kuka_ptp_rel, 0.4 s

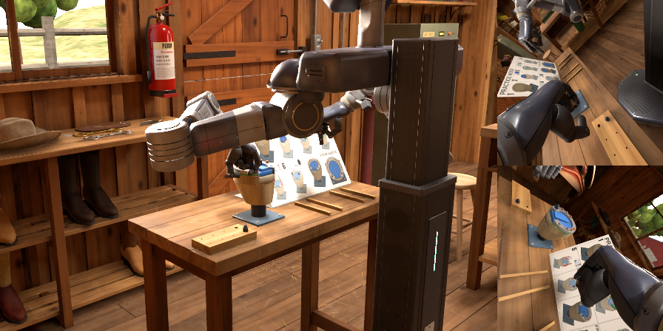R joints 89 47 -61 130 79 -90 -29, 369 -244 1018, 25 0 -97, 63 76 16, 0, tips 21 44 80, 17 48 125, 7 44 74, -10 40 66, -22 39 60. L joints 68 81 -87 117 112 -72 -52, 329 145 978, 1 0 -100, 12 99 0, 14, tips 17 -27 106, 17 -67 107, 7 -44 74, -10 -40 66, -21 -39 59. Torso joints 576. Base. Camera -748 1137 1394, 71 -66 -25, -69 -73 -1

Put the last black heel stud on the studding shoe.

R: PTP_REL {A1 -0.02, A2 -0.06, A3 -0.09, A4 -0.01, A5 -0.12, A6 0.03, A7 -0.02}
L: PTP_REL {A1 11.61, A2 -5.04, A3 -14.93, A4 10.61, A5 -27.82, A6 17.40, A7 30.63}
L: GRIP(14.1)
